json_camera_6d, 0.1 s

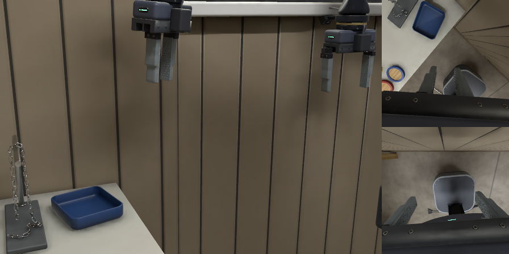R 351 -97 1000, 0 97 26, 88 -12 45, 110. L -54 -91 765, -8 96 27, 51 -19 84, 32. Camera 368, 0 -97 -26
{"right": {"position": [0.351, -0.097, 1.000], "rotation": [-0.469, -0.230, 0.852, 0.883, -0.122, 0.453], "gripper": 0.110}, "left": {"position": [-0.054, -0.091, 0.765], "rotation": [-0.855, -0.205, 0.476, 0.512, -0.189, 0.838], "gripper": 0.032}}

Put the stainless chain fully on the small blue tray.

{"right": {"position": [0.351, -0.097, 1.000], "rotation": [-0.469, -0.231, 0.852, 0.883, -0.122, 0.453], "gripper": 0.110}, "left": {"position": [-0.096, -0.084, 0.750], "rotation": [-0.923, -0.193, 0.333, 0.370, -0.204, 0.906], "gripper": 0.032}}
